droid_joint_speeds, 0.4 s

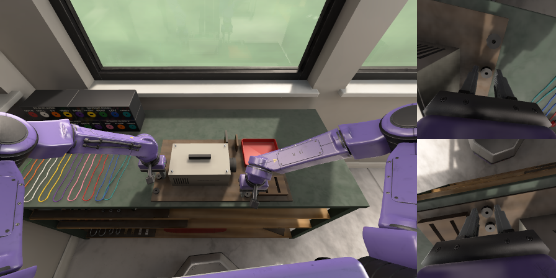R joints 106 40 36 119 65 54 -111, 381 -194 31, 0 0 -100, 10 100 0, 36. L joints 106 22 33 92 -57 -48 60, 498 173 31, -1 0 -100, 9 100 0, 36. Torso joints 817. Base. Head -6 52. Camera 126 -8 727, 62 -6 -78, -10 -100 0

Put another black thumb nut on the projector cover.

[-0.02, -0.01, 0.00, -0.02, 0.00, -0.01, 0.00, 0.62, -0.02, 0.00, 0.01, -0.02, -0.01, 0.00, 0.00, 0.61, -0.001, 0.000, 0.000, 0.000, 0.00, 0.00]
